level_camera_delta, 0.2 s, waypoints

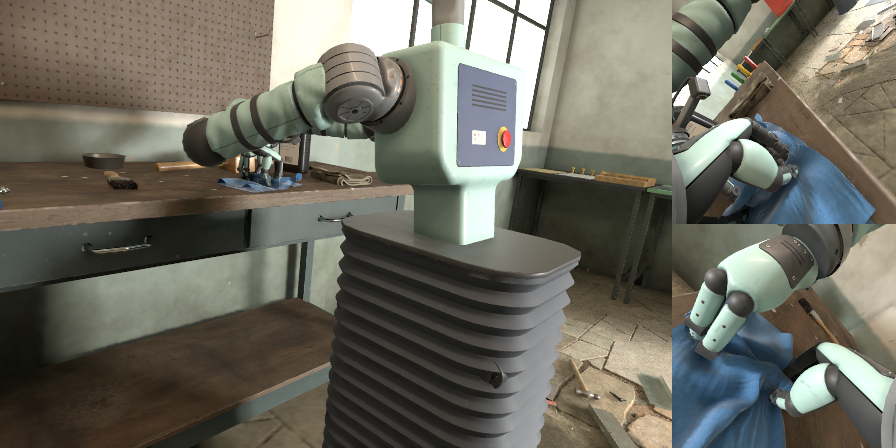R -227 192 1293, -3 100 -3, -76 -5 -65, 1, tips 13 33 103, 17 45 105, 4 47 105. L -161 192 1228, 3 100 4, -64 5 -77, 1, tips 13 -33 103, 17 -48 105, 3 -47 104. Base. Camera 1085, 2 23 97, 100 -9 0

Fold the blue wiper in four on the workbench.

R500504501500500500499t502515494i500490496m500495498 L497504498500500500523t500514501i500488500m500489501 B500500500
